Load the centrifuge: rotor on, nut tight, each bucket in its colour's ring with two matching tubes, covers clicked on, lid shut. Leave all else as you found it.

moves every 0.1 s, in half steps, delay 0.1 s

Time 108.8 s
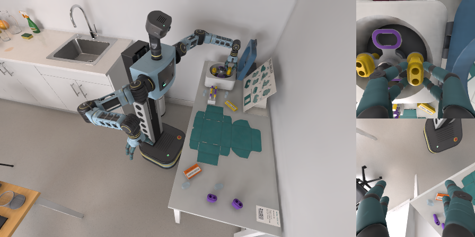C553 R445702356500600500575500566112t519434631i519566631m481566631r481434631e381669391 L612735571500600499597500474025t519520631i519479631m481479631r481520631e538669584

L498540501
L498530501
hold
L498506501
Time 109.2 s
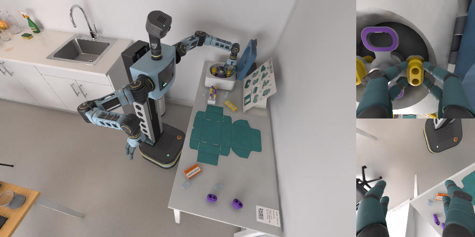C553 R445702356500600500575500566112t519434631i519566631m481566631r481434631e381669391 L612742571500600499597500474025t519520631i519479631m481479631r481520631e538671583

hold
L498500501
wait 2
Lt500494498i500510497m500510497r500490497
Lt500499500i500499500m500499500r500499500
Lt500502500i500498500m500498500r500502500
Lt500504500i500496500m500496500r500504500
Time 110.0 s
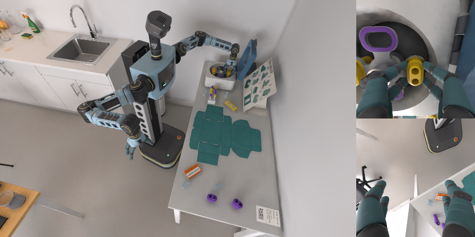C553 R445702356500600500575500566112t519434631i519566631m481566631r481434631e381669391 L612742571500600499597500474027t519521631i519477631m481478631r481521631e538671583

Lt500506500i500495500m500495500r500506500
Lt500506500i500495500m500495500r500506500
Lt500504500i500495500r500504500
Li500495500m500497500
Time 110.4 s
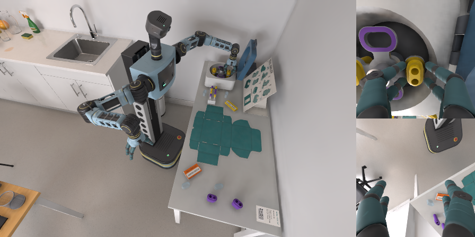C553 R445702356500600500575500566112t519434631i519566631m481566631r481434631e381669391 L612742571500600499597500474038t519527631i519473631m481473631r481527631e538671583

L498488501
L498468501
L497446499i500501500m500500501
L496430493i500503500m500501500
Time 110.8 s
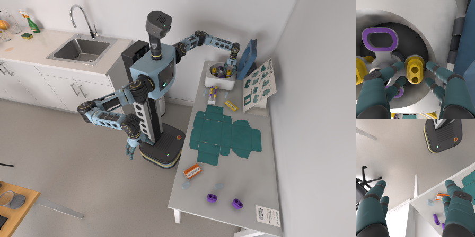C553 R445702356500600500575500566112t519434631i519566631m481566631r481434631e381669391 L612740571500600499597500474042t519528631i519469631m481471631r481528631e538671583

L487434475
L475452445
L463474415
L451494394
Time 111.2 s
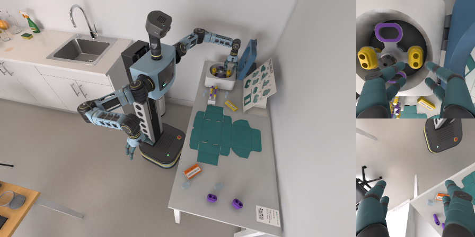C553 R445702356500600500575500566112t519434631i519566631m481566631r481434631e381669391 L610730566500600500597500474040t519528631i519472631m481472631r481528631e537667585

L451504392498508501500
L454510402498522501500
L460512414498536501500
L463514422498544501500
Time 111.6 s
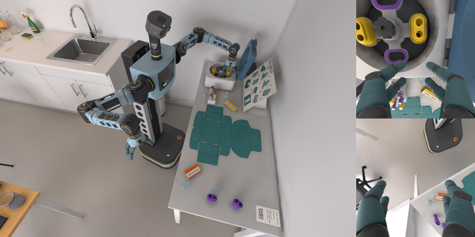C553 R445702356500600500575500566112t519434631i519566631m481566631r481434631e381669391 L603730549500600500595499468040t519528631i519472631m481472631r481528631e536665585

L464512426498546501500
L465512427500548500500
L467514427500548500500
L467518429500546500500
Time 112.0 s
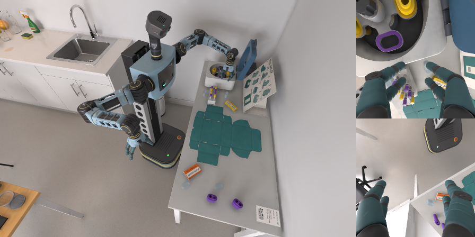C553 R445702356500600500575500566112t519434631i519566631m481566631r481434631e381669391 L597733536500600500583500444040t519528631i519472631m481472631r481528631e537668584

L469526432500546500500
L471534438500546500500
L474542443500546500500
L476548447500544500500
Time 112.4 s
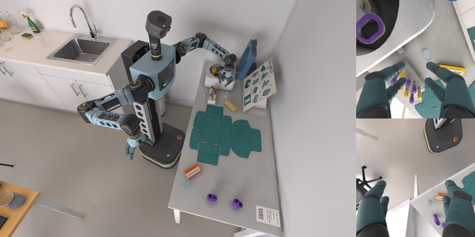C553 R445702356500600500575500566112t519434631i519566631m481566631r481434631e381669391 L592737525500600500565500424040t519528631i519472631m481472631r481528631e540674581

L479546456500538500500e514528480
L482536466500530500500
L489524479500520500500
L492512490498512501500
